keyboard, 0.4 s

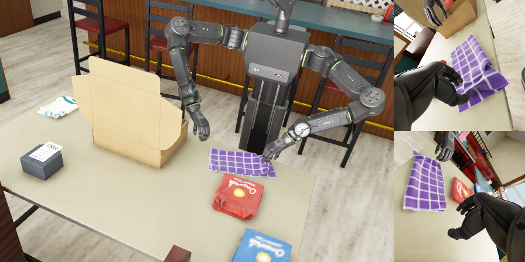R 97 898 1239, -6 99 -13, 72 -5 -69, 44, tips 13 11 104, 18 68 106, 3 67 105, -11 68 102, -23 70 92. L 426 970 1207, 0 100 1, 99 0 16, 29, tips 13 -19 104, 17 -60 105, 3 -61 105, -11 -61 102, -23 -63 92. Base. Camera 1031, 5 58 82, 100 -9 0

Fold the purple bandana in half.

R> x1 L> a3 f24 w1
